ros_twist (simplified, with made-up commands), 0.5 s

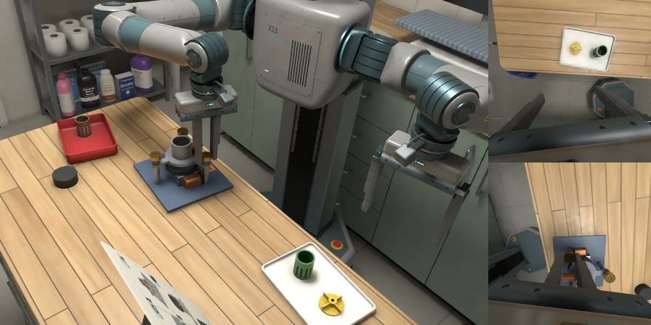R 532 60 101, 0 0 -100, 88 -47 0, 26. L 500 519 167, 0 -1 -100, 0 -100 1, 128. Camera 1188 658 777, -63 -47 -62, -63 78 5

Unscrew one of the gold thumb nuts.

right_twist: {linear: {x: 0.000, y: 0.000, z: 0.000}, angular: {x: 0.00, y: 0.00, z: 0.00}}
right_gripper: {position: 0.041}
left_twist: {linear: {x: 0.000, y: 0.000, z: 0.000}, angular: {x: 0.00, y: 0.00, z: 0.00}}
left_gripper: {position: 0.128}
